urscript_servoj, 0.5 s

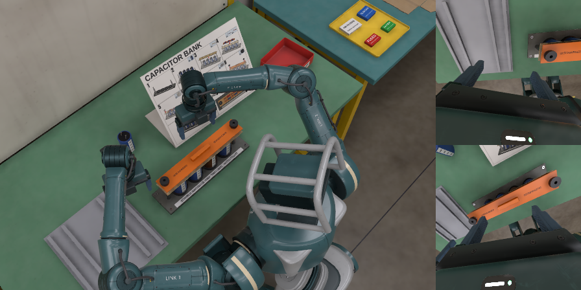R joints 141 6 -110 70 -39 97 -108, 416 5 251, 0 0 -100, -22 -98 0, 96. L joints 143 52 -114 97 -57 106 -155, 400 283 211, -1 2 -100, -31 -95 -1, 100. Torso joints 244. Base. Camera -191 476 1394, 39 -35 -85, -69 -72 -1
servoj([2.4548, 0.1000, -1.9119, 1.2260, -0.6799, 1.7004, -1.8919]) # right
rq_move(33) # right
servoj([2.4958, 0.9058, -1.9911, 1.6913, -0.9987, 1.8582, -2.7100]) # left
rq_move(23) # left
set_torso([0.244])
set_base([0.000, 0.000, 0.0000])

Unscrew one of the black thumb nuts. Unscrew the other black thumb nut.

servoj([2.6073, 0.1340, -2.1355, 1.3225, -0.5143, 1.6113, -0.9765]) # right
rq_move(161) # right
servoj([2.4803, 0.8687, -1.9654, 1.7056, -0.9781, 1.8391, -2.7343]) # left
rq_move(50) # left
set_base([0.000, 0.000, -0.0001])
